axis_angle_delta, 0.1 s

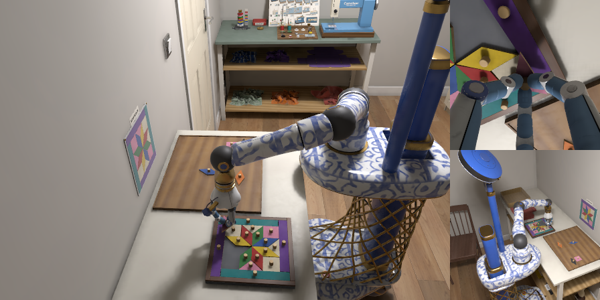R 484 365 863, 0 -1 -100, 48 -88 1, 7, tips 0 -11 146, 10 6 146, -10 5 146. Base. Camera 377 1150 1717, 10 -80 -59, -99 -9 -5

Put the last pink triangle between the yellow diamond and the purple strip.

position: -0.7 4.2 -0.3; rotation: 1.00 -0.06 0.05 0.6; gripper: 0.0; thumb: 0.0 0.7 -0.3; index: -1.0 -0.5 -0.5; middle: 1.0 -0.5 -0.6
base: 0.0 0.0 0.0
